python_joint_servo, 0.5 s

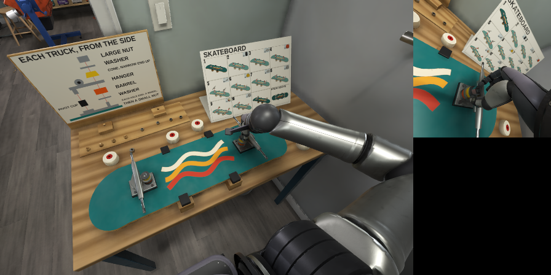R joints 148 93 26 126 -128 -70 67, 435 -324 128, -2 2 -100, 90 -43 -2, 15, tips 13 19 104, 13 58 105, 6 36 61, -8 34 54. Torso joints 789. Base. Head -25 52. Camera 118 -35 635, 56 -26 -79, -42 -91 0
arm.servo_j([2.582, 1.622, 0.455, 2.206, -2.238, -1.226, 1.177])
arm.gripper.move(0.015)
arm.move_thumb(0.013, 0.019, 0.104)
arm.move_index(0.013, 0.058, 0.105)
arm.move_middle(0.006, 0.036, 0.061)
arm.move_ring(-0.008, 0.034, 0.054)
torso.move(0.789)
base.move(0.000, 0.000, 0.000)
head.move(-0.435, 0.906)

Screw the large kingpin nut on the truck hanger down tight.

arm.servo_j([2.543, 1.652, 0.530, 1.845, -1.281, -0.986, -0.649])
arm.move_thumb(0.013, 0.020, 0.104)
arm.move_middle(0.006, 0.037, 0.062)
arm.move_ring(-0.008, 0.034, 0.055)
